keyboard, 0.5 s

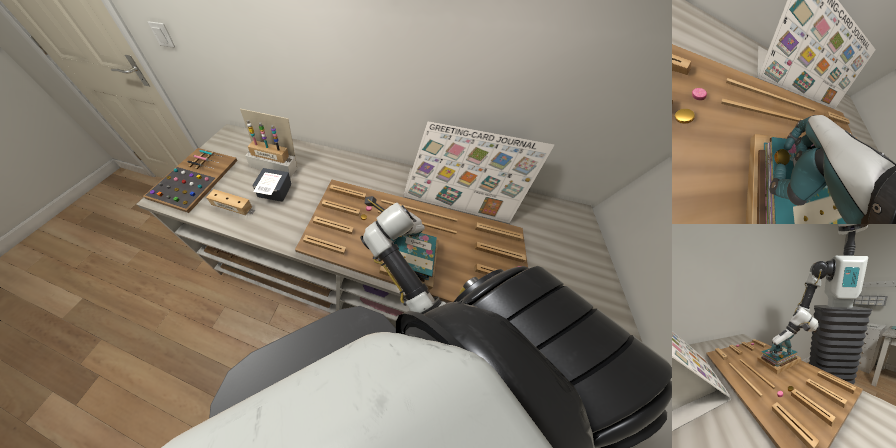R 217 650 406, 0 100 -1, 74 0 67, 14, tips 18 26 108, 18 66 108, 6 45 63, -11 43 56, -22 42 51. Base. Head -25 55. Camera 733, 0 82 57, 100 0 0

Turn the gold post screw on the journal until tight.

> d1 r1 w2 q55 x1 thumb 0 1 -1 middle 0 -1 8 ring 0 -2 7 little 0 -2 5
